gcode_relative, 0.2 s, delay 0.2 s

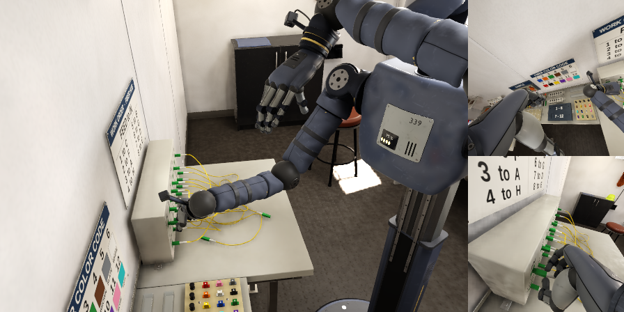R 600 -385 1028, 37 -23 -90, -50 -86 2, 5, tips 16 32 106, 18 60 109, 7 45 63, -10 43 56, -22 41 51. L 433 -85 1471, 0 0 -100, -100 0 0, 96, tips 15 12 123, 21 -106 124, 4 -106 125, -13 -107 122, -28 -104 102. Base. Camera 863 419 1787, -44 -73 -53, -84 54 -5

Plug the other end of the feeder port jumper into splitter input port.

T1 G91 G1 X-0.6 Y0.4 Z-0.2 A0.0 B0.0 C0.0 S5.3
T1 M100 (thumb) 0.9 0.3 0.0
T1 M100 (middle) 0.0 -0.1 2.9
T1 M100 (ring) 0.1 -0.9 2.8
T1 M100 (little) 0.9 -1.1 2.8
